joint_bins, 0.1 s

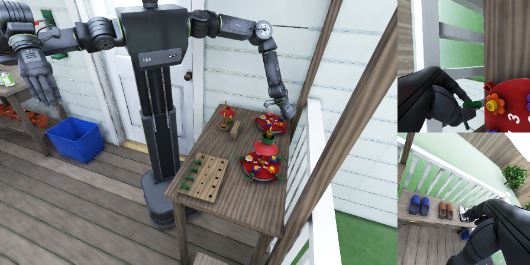R joints 143 98 -115 125 88 -81 19, 402 -379 506, 0 0 -100, 99 17 0, 81, tips 13 -10 103, 18 89 104, 3 90 105, -11 90 102, -24 88 86. L joints 68 76 -122 79 33 -34 53, 364 615 109, -34 46 -82, -94 -21 27, 4, tips 14 -26 105, 14 -49 106, 6 -38 53, -9 -36 47, -18 -35 42. Torso joints 933. Base. Camera 1029 -237 774, -71 33 -62, 42 91 0

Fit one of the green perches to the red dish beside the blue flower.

128 128 128 128 128 128 128 255 128 128 128 128 128 128 128 128 128 128 128 128 128 128 128 116 131 136 124 99 139 149 0 128 128 128 128 128 128 128 128 128 128 128 128 128 128 128 128 128 128 128
